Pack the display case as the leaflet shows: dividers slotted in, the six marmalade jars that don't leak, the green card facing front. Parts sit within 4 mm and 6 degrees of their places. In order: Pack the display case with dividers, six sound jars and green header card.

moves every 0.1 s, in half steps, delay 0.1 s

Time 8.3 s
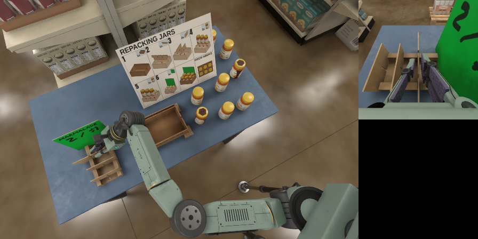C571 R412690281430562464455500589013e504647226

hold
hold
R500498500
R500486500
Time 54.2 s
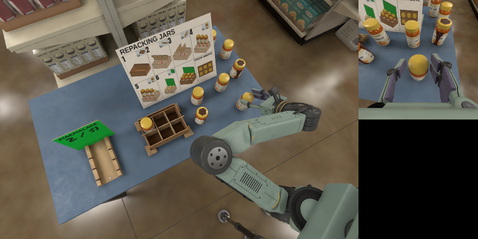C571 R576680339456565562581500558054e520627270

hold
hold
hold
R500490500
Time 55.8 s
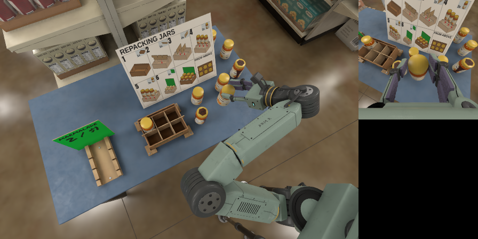C571 R543650332441565548563500577049e512626244

R392498477502484501500
R392498474501484503500
R389498475499484502500
R390500473500484500500
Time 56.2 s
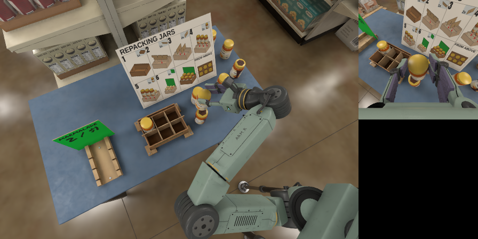C571 R517650326435565540553500585049e508632227

R389502475500482500500
R392510474502480501500
R393516475502480501500
R401528477500482500500
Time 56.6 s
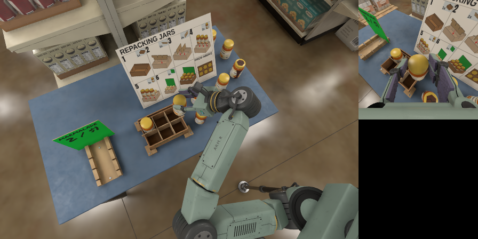C571 R494652321431565531541500591049e507637219

R417538481500486500500
R445542489499490502500
R470538493499492502500
R491524500502496501500
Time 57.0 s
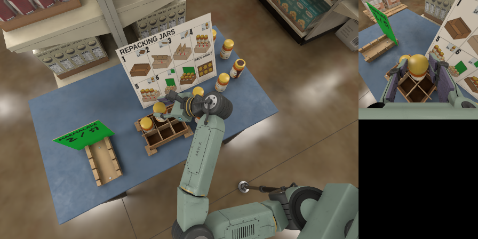C571 R479659317428565525533500595049e507640216

R502512501
hold
hold
hold
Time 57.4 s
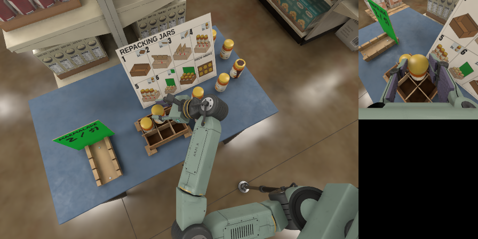C571 R478662317427565524531500595049e506642216

hold
R501504498
R503512499
R503518499
R501522498
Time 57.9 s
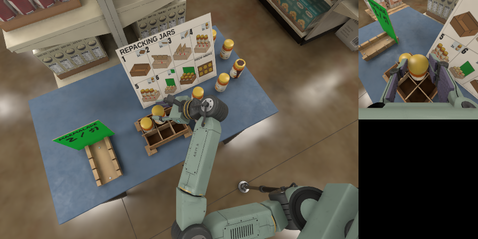C571 R479664317427565524531500595049e506643215

R501532498
R500542500
R500544500
R500542500498500499500
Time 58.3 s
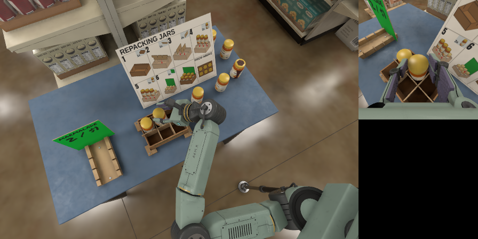C571 R478671317427564524531500595049e505646215

R500536500
R500530500
R501518498
R501508498
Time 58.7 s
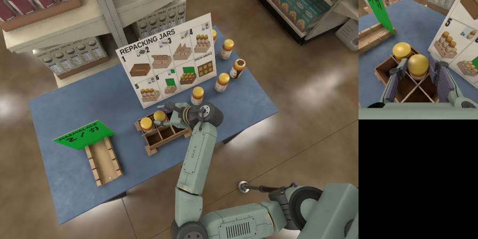C571 R478679317428565523531500595049e505650215

hold
R500500500
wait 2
R500500500500500500518
hold
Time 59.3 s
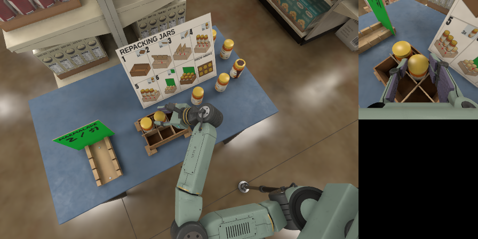C571 R478679317428565523531500595049e505650214

hold
R500500500
hold
hold
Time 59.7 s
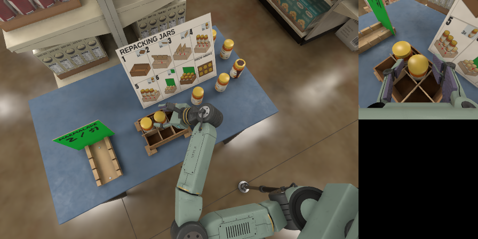C571 R478679317428565523531500595068e505650214

R500488500
R500466500
R518452509502504501500
R549456526501510503500
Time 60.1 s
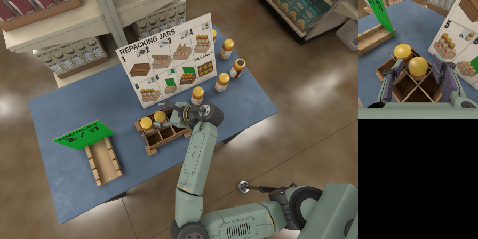C571 R478675317428565523531500595068e505648215

R575468542501518503500
R586478551503526504500
R592484553503528504500
R592488553503528504500
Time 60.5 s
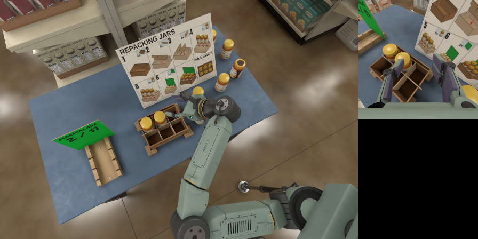C571 R494668325430563535545500590067e505644220

R593490554503528504500
R592494553503528504500
R589496550503528504500
R577500543503524504500
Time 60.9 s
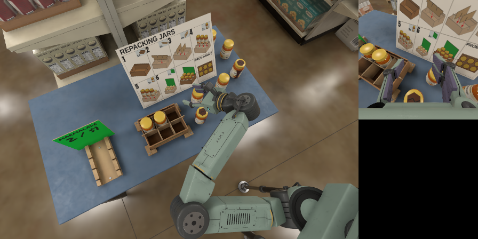C571 R515666338438560550563500578068e505642232

R559506534502516501500
R536512522500510500500
R521512511500506500500
R507508504
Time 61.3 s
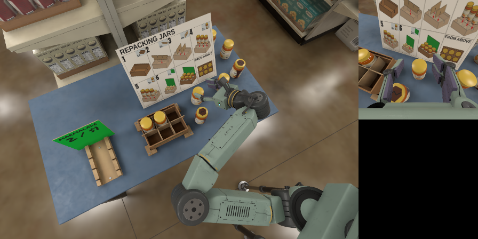C571 R524668343442559556569501572067e505642237

hold
R500500500
hold
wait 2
R487532511
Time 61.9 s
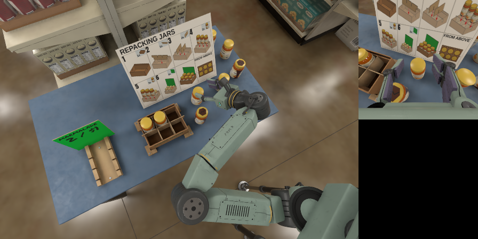C571 R525668343442559556570500572067e505642238

R478562520
R478564520
R486544513
R493520505
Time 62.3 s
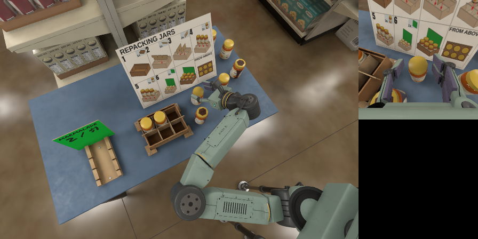C571 R521679346442559556569500572068e504647239

hold
hold
hold
R500500500500500500472
hold
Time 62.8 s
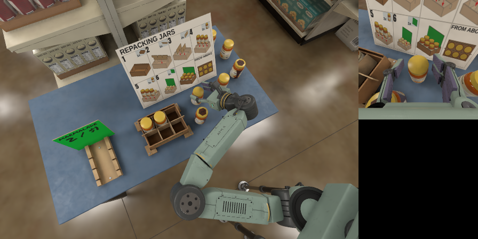C571 R520680347442559556570500572068e504648239

hold
hold
hold
hold
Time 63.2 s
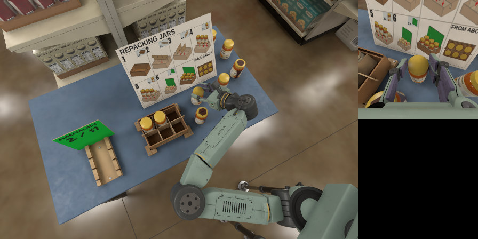C571 R520680347442559556570500572050e504648239

hold
hold
R500496500
R500482500
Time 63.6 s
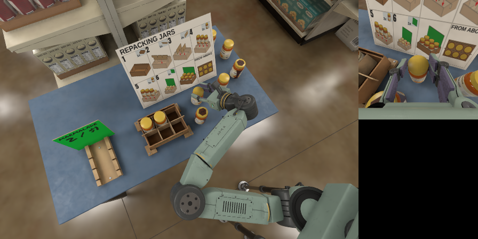C571 R520680347442559556570500572050e504648239

R499462497500498500500
R488434489500488500500
R472416476502476501500
R449424459502468501500
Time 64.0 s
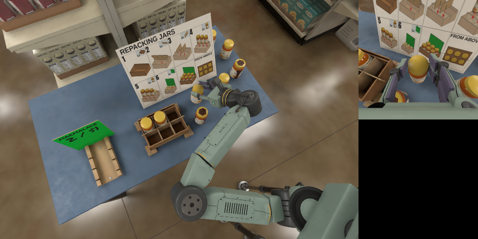C571 R518669344438559551564500577050e505642239

R431444443502466501500
R419470434500466500500
R416482432500468500500
R426492443499472502500
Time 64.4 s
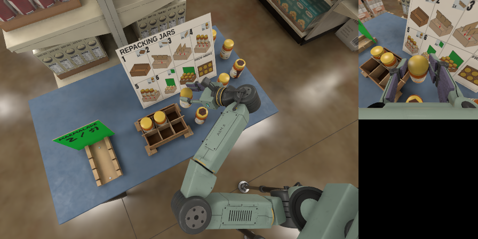C571 R502661332428559535544500590050e506639231

R440498452499476502500
R458506464500482500500
R472512476500488500500
R488510489
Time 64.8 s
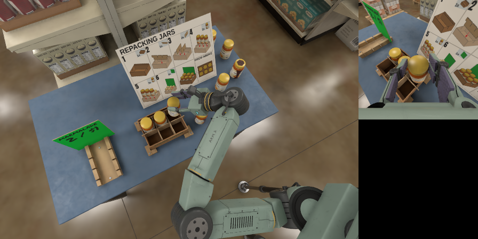C571 R492662324424559525531500595050e506639226

hold
hold
R500498500
R500498500
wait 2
R500504500
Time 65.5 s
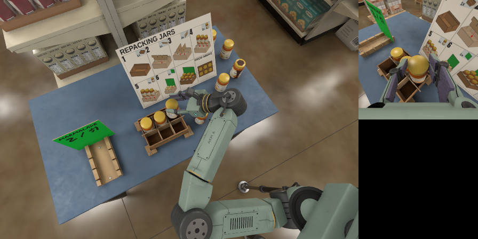C571 R492662323423559525531500595050e506639225

R497512501
R498518499
R498524499
R500532500
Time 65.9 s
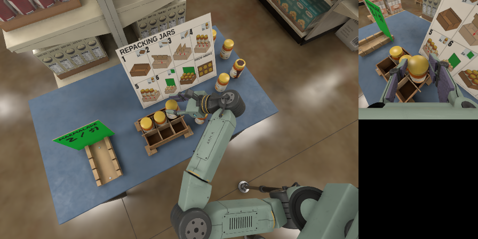C571 R491666323423559525531500595050e505641225

R500540500
R501544498
R501542498
R500536500
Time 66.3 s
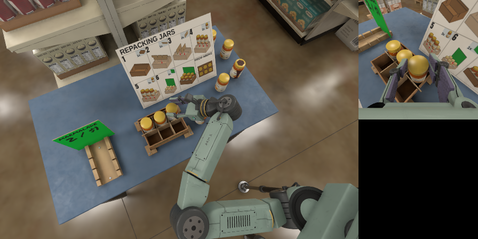C571 R491674323423559525531500595050e505644225

R502528501
R502518501
R500510500
hold
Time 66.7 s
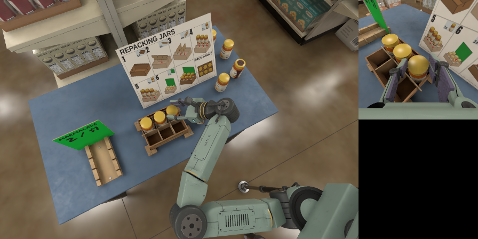C571 R491679324423559525531500595050e504647225

hold
hold
R501500498500500500518
hold
R500500500
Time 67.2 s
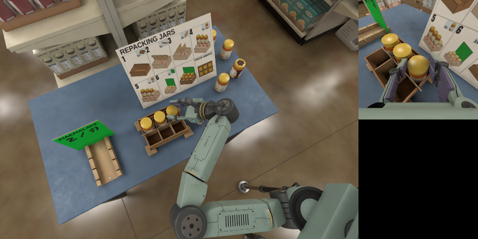C571 R491679323423559525531500595051e504647225

hold
hold
hold
R500488500
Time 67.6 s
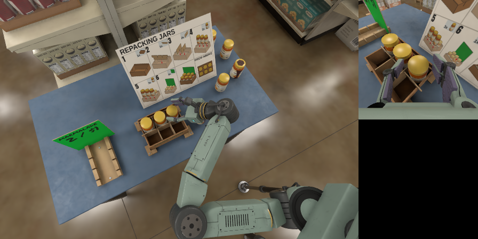C571 R491679324423559525531500595068e504647225

R500466500
R518454509500502500500
R549458526500506500500
R574470544500516500500
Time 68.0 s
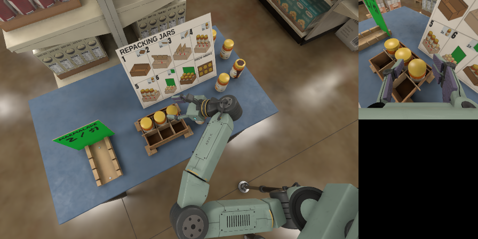C571 R494673325424559526532500595068e504644226

R581480548500526500500
R583486549502534501500
R588490552502534501500
R593492554500534500500
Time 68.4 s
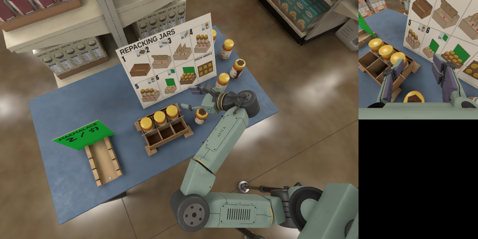C571 R510669334429559540549500587068e505642234

R595492555500532500500
R593492554500530500500
R595492555500532500500
R590494552500534500500
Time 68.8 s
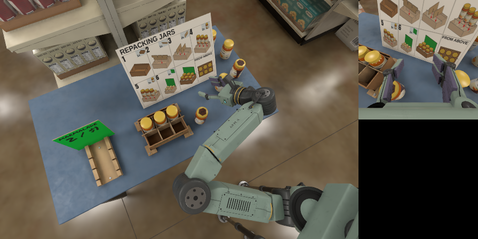C571 R532667347441558556569500572068e507640247

R586498551500536500500
R576500545500530500500
R571504540501522498500
R557506533501514498500
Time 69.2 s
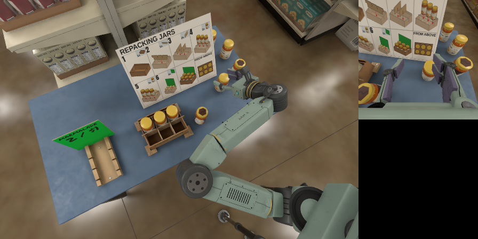C571 R547667356453559566582501558068e508640254

R538510522500508500500
R521510511
R509506505
R502502501
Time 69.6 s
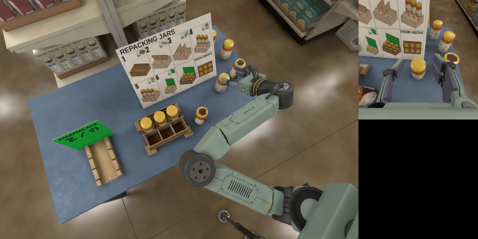C571 R555668360456559568584500554068e511640262

hold
hold
hold
R489532512500502500500
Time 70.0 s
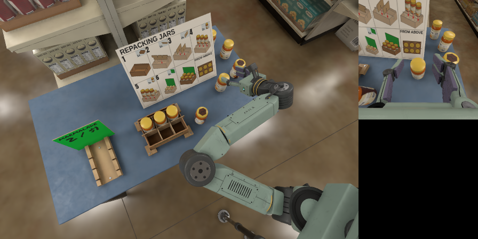C571 R554669360457559568585500553068e511640262

R481562524
R481566524
R489544517
R496520507
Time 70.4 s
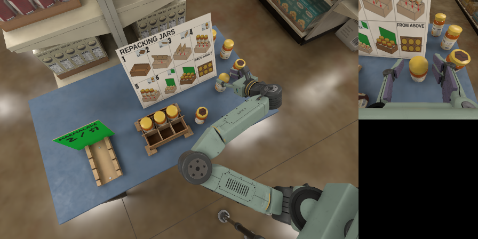C571 R551679364457559569585500553068e509646263

hold
hold
hold
R500500500500500500472
hold
